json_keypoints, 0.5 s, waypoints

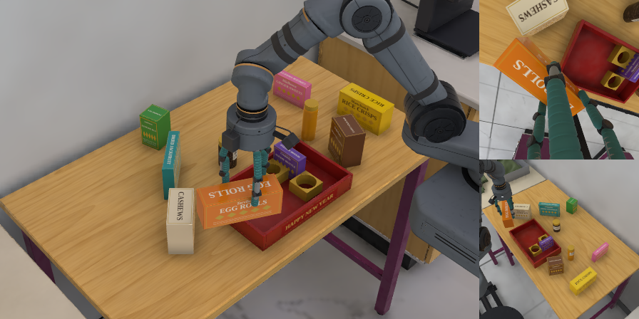R 453 328 189, 1 1 -100, 91 -42 0, 81. Base. Camera -321 1092 1216, 54 -52 -66, -68 -73 2
{"arm": {"points": [452.3, 326.2, 309.4, 407.1, 349.2, 189.4, 499.2, 306.6, 189.4]}, "base": [0.0, 0.0, 0.000]}

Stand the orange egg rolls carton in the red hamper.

{"arm": {"points": [462.4, 223.3, 303.6, 428.2, 259.9, 183.8, 497.3, 188.8, 183.4]}, "base": [0.0, -0.2, 0.000]}
